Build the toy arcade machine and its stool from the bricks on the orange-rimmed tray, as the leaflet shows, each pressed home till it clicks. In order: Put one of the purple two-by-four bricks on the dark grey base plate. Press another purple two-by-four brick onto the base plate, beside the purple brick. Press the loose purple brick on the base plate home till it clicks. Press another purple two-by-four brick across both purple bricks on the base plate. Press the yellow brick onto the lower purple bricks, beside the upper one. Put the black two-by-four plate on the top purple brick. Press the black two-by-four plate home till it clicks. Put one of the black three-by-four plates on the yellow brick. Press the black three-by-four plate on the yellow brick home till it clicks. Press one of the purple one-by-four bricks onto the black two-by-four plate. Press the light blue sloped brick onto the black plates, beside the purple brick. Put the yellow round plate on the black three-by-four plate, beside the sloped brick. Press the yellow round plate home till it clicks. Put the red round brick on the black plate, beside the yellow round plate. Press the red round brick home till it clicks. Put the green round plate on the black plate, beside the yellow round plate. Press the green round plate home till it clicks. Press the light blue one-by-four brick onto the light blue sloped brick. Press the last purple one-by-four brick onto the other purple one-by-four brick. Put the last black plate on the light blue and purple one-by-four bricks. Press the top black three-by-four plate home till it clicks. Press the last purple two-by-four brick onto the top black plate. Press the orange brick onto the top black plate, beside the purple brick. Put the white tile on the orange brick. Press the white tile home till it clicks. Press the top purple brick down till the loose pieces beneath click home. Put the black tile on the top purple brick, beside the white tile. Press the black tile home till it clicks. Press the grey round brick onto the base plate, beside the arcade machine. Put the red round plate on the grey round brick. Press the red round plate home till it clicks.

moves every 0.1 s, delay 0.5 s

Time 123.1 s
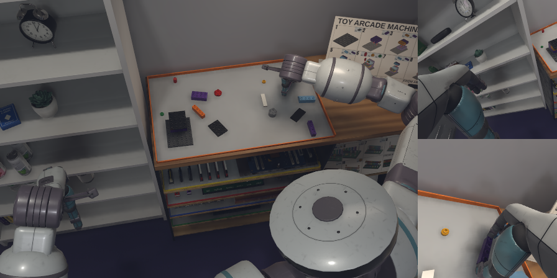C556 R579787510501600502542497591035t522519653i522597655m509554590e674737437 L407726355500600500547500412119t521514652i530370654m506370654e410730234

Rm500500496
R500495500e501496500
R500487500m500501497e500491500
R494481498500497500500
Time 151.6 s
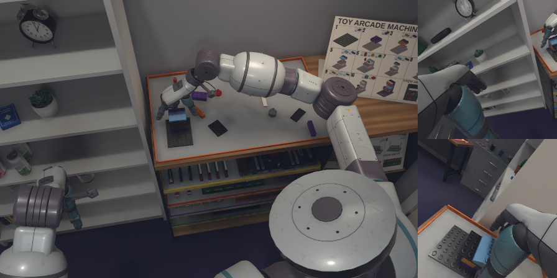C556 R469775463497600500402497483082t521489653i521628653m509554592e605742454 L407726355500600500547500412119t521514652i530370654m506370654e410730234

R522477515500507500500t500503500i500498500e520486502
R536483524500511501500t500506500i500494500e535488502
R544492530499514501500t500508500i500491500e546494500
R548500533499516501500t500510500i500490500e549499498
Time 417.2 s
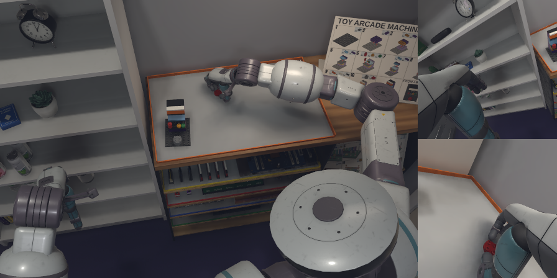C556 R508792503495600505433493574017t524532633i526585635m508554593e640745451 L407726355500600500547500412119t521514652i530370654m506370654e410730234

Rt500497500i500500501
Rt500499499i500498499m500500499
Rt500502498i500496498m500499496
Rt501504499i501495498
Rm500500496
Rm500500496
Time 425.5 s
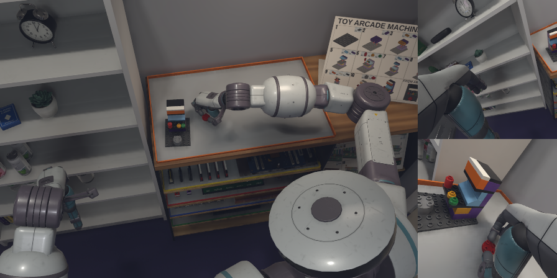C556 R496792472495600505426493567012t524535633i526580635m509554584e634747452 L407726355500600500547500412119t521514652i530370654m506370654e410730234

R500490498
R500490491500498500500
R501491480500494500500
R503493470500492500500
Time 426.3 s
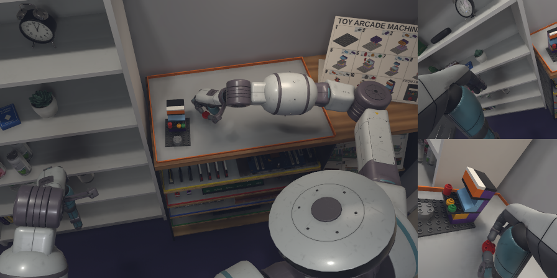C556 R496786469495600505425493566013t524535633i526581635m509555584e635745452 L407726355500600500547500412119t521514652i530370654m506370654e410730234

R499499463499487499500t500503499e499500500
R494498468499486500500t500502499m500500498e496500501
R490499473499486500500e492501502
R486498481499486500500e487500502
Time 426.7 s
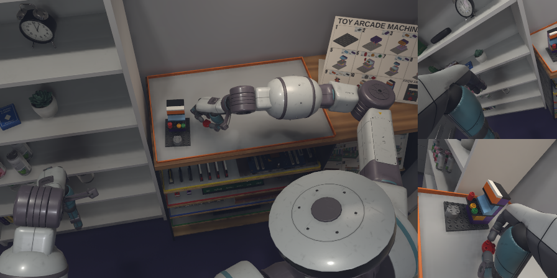C556 R497784455494600505417493555013t524535633i526581635m509555585e637744452 L408726355500600500547500412119t521514652i530370654m506370654e410730233

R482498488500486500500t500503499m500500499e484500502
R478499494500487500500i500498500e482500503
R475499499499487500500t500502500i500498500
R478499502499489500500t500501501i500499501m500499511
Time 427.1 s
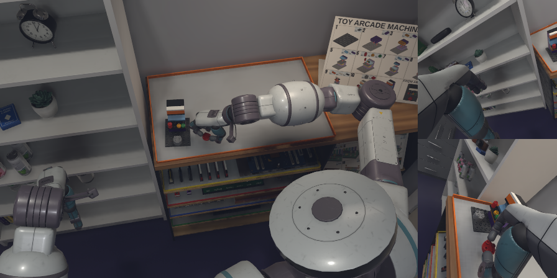C556 R496784441494600504408493539013t524535633i526580635m509555583e636744452 L408726355500600500547500412119t521514652i530370654m506370654e410730234

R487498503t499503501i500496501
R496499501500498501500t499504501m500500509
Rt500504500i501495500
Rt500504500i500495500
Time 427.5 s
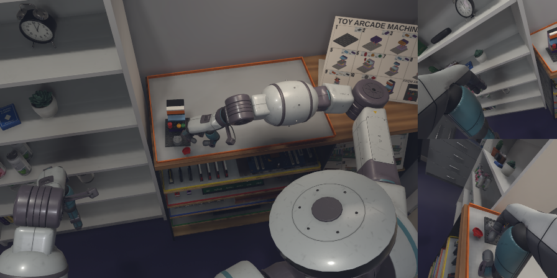C556 R488783436494600503402493521008t524537632i526577634m509555582e628744453 L408726355500600500547500412119t521514652i530370654m506370654e410730233

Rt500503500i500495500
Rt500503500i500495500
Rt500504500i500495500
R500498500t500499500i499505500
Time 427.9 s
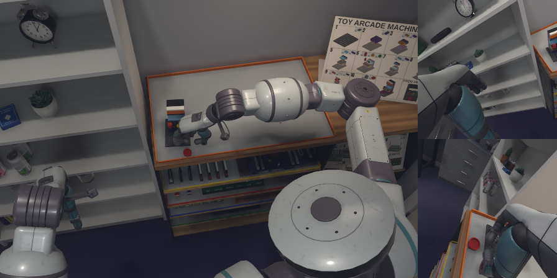C556 R483782437494600502401493513003t524541633i527574635m509554593e625744454 L407726355500600500547500412119t521514652i530370654m506370654e410730234

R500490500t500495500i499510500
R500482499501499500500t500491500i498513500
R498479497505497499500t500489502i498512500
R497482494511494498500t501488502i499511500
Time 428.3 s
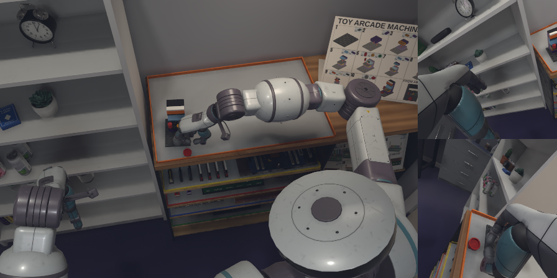C556 R483782437493600502401493513000t524544633i527568636m509554593e625744453 L407726355500600500547500412119t521514652i530370654m506370654e410730234

R495488491515492498500t500490500i499509499
R495493489517491499500
R496497489518491499500e489485500
R497498490518491500500i500501500
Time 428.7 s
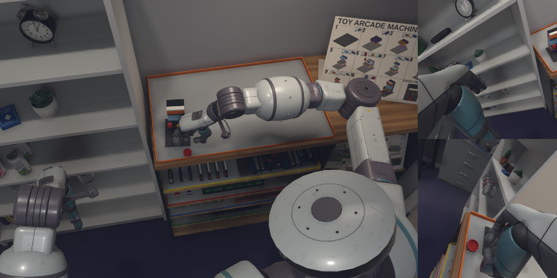C556 R483778437493600503401493512006t524539633i526578636m509554593e625741454 L407726355500600500547500412119t521514652i530370654m506370654e410730234

R496499490517491500500
R497500491516491501500
R497500492513492501500
R498500494511494501500
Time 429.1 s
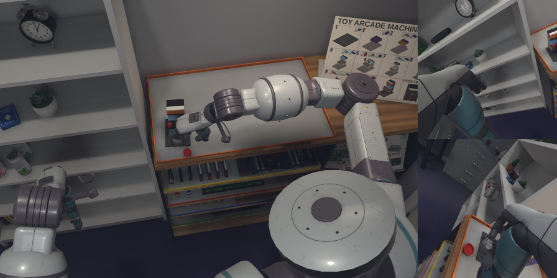C556 R482773434494597522400494500023t524528634i525588635m509554593e620736454 L407726355500600500547500412119t521514652i530370654m506370654e410730233

R499500495508496501500
R499501497505497501500
R500501499502498500500
R500500500501499500500
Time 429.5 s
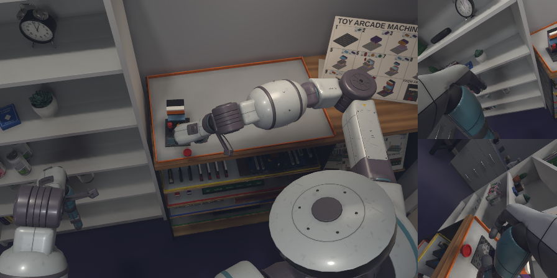C556 R480773431490589544401495486023t524528634i525589635m509554593e617733454 L407726355500600500547500412119t521514652i530370654m506370654e410730234

hold
hold
hold
Rt500499501i499501503
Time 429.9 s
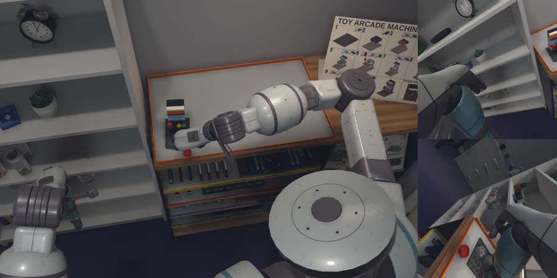C556 R479773430486585552402496480023t524528634i525589635m509554593e617733454 L407726355500600500547500412119t521514652i530370654m506370654e410730234

Rt501494509i498510512
Rt501479518i497525518
Rt502467517i498532514
Rt498467509i499526506
hold
Rt497492499i500507499
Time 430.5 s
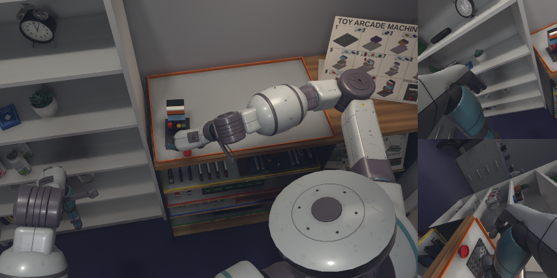C556 R479772430486584552402496480024t524527634i524590637m509554593e617733454 L407726355500600500547500412119t521514652i530370654m506370654e410730234

Rt498497499i500503499
hold
R500501500t499507501i500497501
R500503500t500511501i500495501
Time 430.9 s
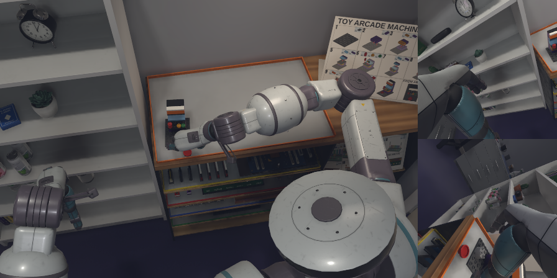C556 R479772430486584552402496480078t524492653i522626654m509554593e617733454 L407726355500600500547500412119t521514652i530370654m506370654e410730234

R500505500t500514501i500492501
R500505500t500512500i500491500
R500506500t500511500i500493499
R500507500t500511500
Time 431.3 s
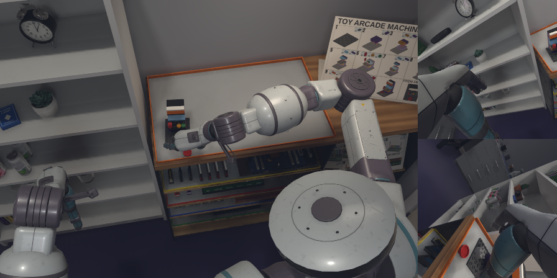C556 R479772430486584552402496480083t522487652i522627653m509554593e617733454 L407726355500600500547500412119t521514652i530370654m506370654e410730234

R500508500t500511500i500495499
R500509501t500511500i500493500e500502500
R500509500t500511500i500490500
R500509500t500509500i500489500
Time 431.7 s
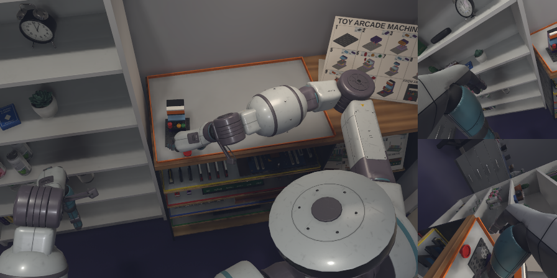C556 R479774430486584552402496480061t522503653i522615656m509554593e617734454 L407726355500600500547500412119t521514652i530370654m506370654e410730234

R500508500t500508500i500489500
R500508500t500508500i500489500
R500508500t500508500i501489500
R500508500t499501500i500493500
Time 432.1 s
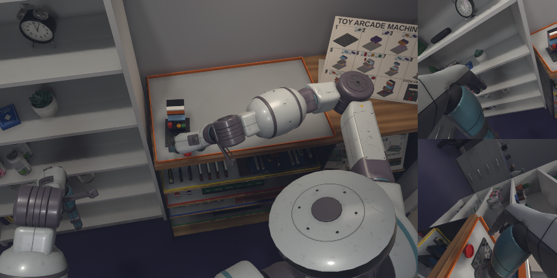C556 R479778430486584552402496480044t522516653i522608655m509554593e617736454 L407726355500600500547500412119t521514652i530370654m506370654e410730234

R500507500t499502500i500495500
R500506500t500499500
R500506500t501505499i501494499m500500498
R500506500t500502500i500497500m500500499
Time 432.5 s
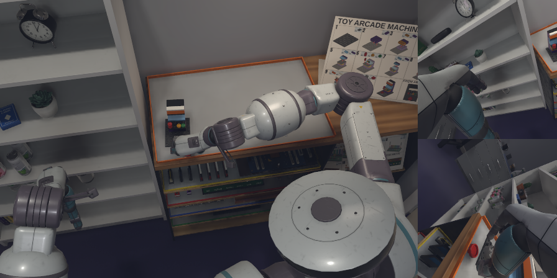C556 R479781430486584552402496480027t522526653i522594655m509554593e617738454 L407726355500600500547500412119t521514652i530370654m506370654e411730233

R500505500t500502500i500497500
R500505500t500504499i500495499m500500498
R500505500t501500500i500499500m500500501
R500504500t500499500i500502500
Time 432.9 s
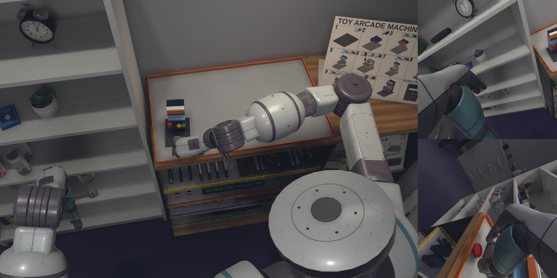C556 R479784430486584552402496480022t521529653i522588655m509554593e617740454 L407726355500600500547500412119t521514652i530370654m506370654e411730233

R500503500
R500503500
R500504500
R500503500
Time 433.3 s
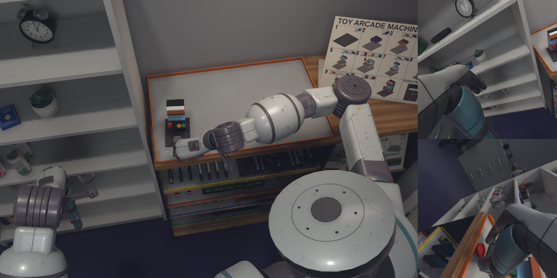C556 R479786430486584552402496480015t521532653i523582654m509554591e617741454 L407726355500600500547500412119t521514652i530370654m506370654e410730233

R500503500
R500503501
R500504501
hold
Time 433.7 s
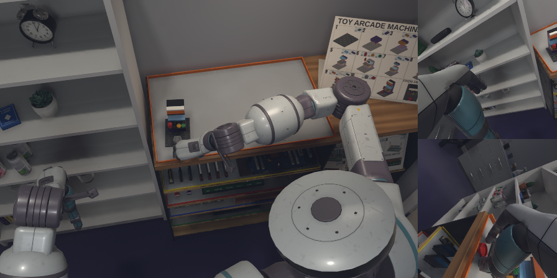C556 R479787430486584552402496480018t522531653i523585655m509554593e617742454 L407726355500600500547500412119t521514652i530370654m506370654e410730233

Rt502500501
hold
Rt503499501
R500504502
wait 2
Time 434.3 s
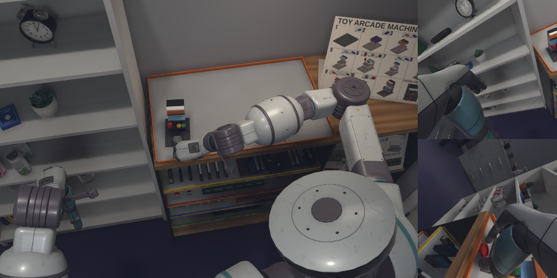C556 R479787430486584552402496480018t520531653i523585655m509554593e617742454 L408726355500600500547500412119t521514652i530370654m506370654e411730233

R501502502e501497499
R501500502t503501500i500499500
R501499501t501505500i500496500
hold
Ri500496500
Rt500501500i500499500
Rt500502499i500497499m500500497
Rt500503499m500499496
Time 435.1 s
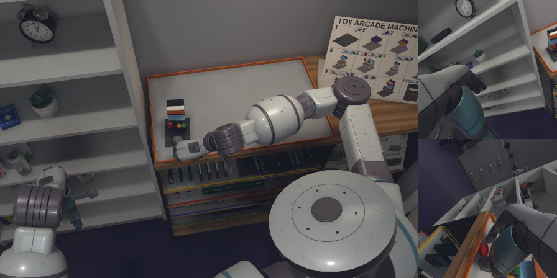C556 R479787430486584552402496480017t521532653i523585655m509554593e617741454 L407726355500600500547500412119t521514652i530370654m506370654e410730234

Rt501505499i501495499
Rm500500496
hold
Rm500501497
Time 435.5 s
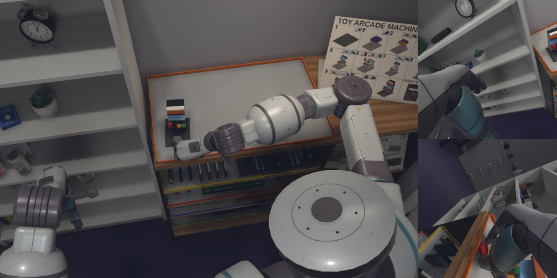C556 R480787430486584552402496480014t521534653i523583655m509554592e618741454 L407726355500600500547500412119t521514652i530370654m506370654e410730234

Rm500501498
hold
Rm500500499
R503500502
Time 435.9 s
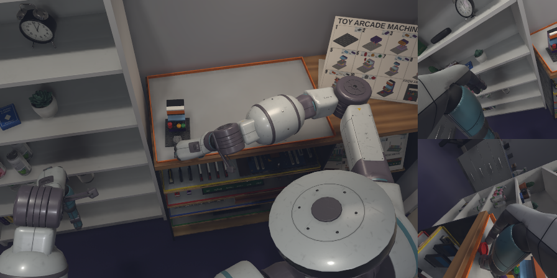C556 R480787430486584552402496480013t521535653i523582655m509554587e618741454 L407726355500600500547500412119t521514652i530370654m506370654e410730234

R509499503
R517499506
R523499509
R527500513
R527500516e534497496
R525500519e532496495
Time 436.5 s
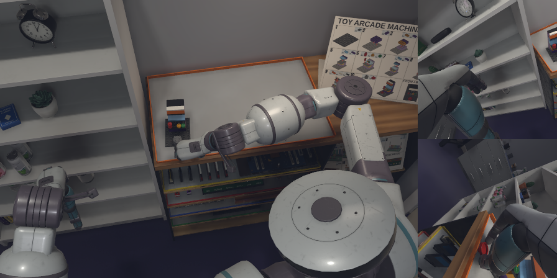C556 R481787430486584552402496480013t522535653i523582655m509555585e619741454 L407726355500600500547500412119t521514652i530370654m506370654e410730234

R521499522e529496495
R518500525e527498495
R515500528e524498495
R514501528e522498495
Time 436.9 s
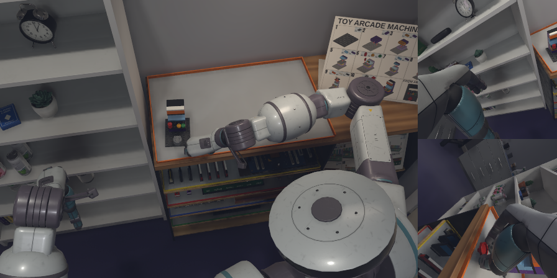C556 R491787435486584552402496480013t522535653i523582655m509555585e632741453 L408726355500600500547500412119t521514652i530370654m506370654e410730234

R513501526
R511501522
R508500517
R505501509
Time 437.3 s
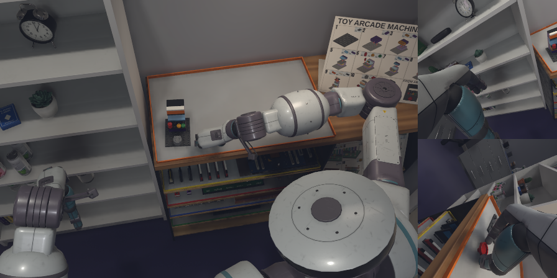C556 R499787444486584552402496480013t522535653i523582655m509555585e643740450 L407726355500600500547500412119t521514652i530370654m506370654e410730234

R502501504
hold
hold
Rt500502500i500498500
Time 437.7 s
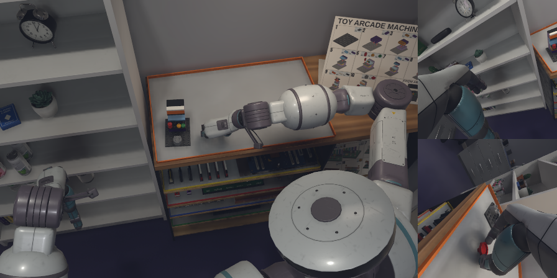C556 R503787453486584552402496480013t522535653i523582655m509555585e649740449 L408726355500600500547500412119t521514652i530370654m506370654e411730234

Rt500501500i500500501
Rt500499500i500501500
hold
Rt500499500i500501499
Rt500498500i500501500
Rt500497500i499502500
Ri500502500
Ri500501500
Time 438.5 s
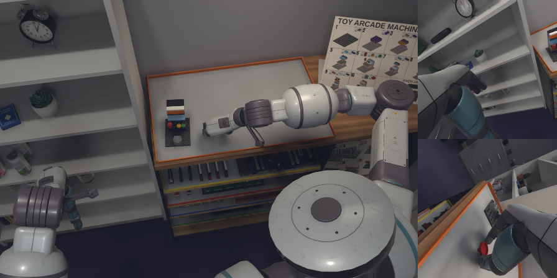C556 R504787454486584552402496480015t521534653i523583655m509555585e650740448 L407726355500600500547500412119t521514652i530370654m506370654e411730234

Ri500499500
R501500500503500501500t501500500i500499500
R501501498509500504500
R502502496515500505500t500499500m500500502
R501503496518500505500m500499504
